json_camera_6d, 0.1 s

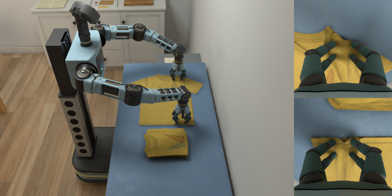R 210 134 1708, 3 73 69, -100 0 4, 34, tips 19 -25 131, 19 25 131, -19 25 131, -19 -25 131. L 221 -149 2008, 3 73 68, 100 0 -4, 35, tips 18 26 131, 19 -25 131, -19 -26 131, -19 26 131. Base. Camera 1290, -3 -73 -69
{"right": {"position": [0.210, 0.134, 1.708], "rotation": [-0.030, 0.688, -0.725, -0.999, 0.003, 0.044], "gripper": 0.034, "thumb": [0.019, -0.025, 0.131], "index": [0.019, 0.025, 0.131], "middle": [-0.019, 0.025, 0.131], "ring": [-0.019, -0.025, 0.131]}, "left": {"position": [0.221, -0.149, 2.008], "rotation": [0.023, -0.683, 0.730, 0.999, -0.004, -0.035], "gripper": 0.035, "thumb": [0.018, 0.026, 0.131], "index": [0.019, -0.025, 0.131], "middle": [-0.019, -0.026, 0.131], "ring": [-0.019, 0.026, 0.131]}, "base": [0.000, 0.000, 0.000]}

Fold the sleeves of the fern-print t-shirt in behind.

{"right": {"position": [0.211, 0.137, 1.709], "rotation": [-0.030, 0.688, -0.725, -0.999, 0.000, 0.041], "gripper": 0.025, "thumb": [0.019, -0.020, 0.130], "index": [0.019, 0.018, 0.129], "middle": [-0.019, 0.017, 0.129], "ring": [-0.019, -0.017, 0.129]}, "left": {"position": [0.221, -0.146, 2.011], "rotation": [0.023, -0.684, 0.729, 0.999, -0.001, -0.033], "gripper": 0.025, "thumb": [0.018, 0.019, 0.129], "index": [0.019, -0.016, 0.128], "middle": [-0.019, -0.017, 0.128], "ring": [-0.019, 0.017, 0.128]}, "base": [0.000, 0.000, 0.000]}
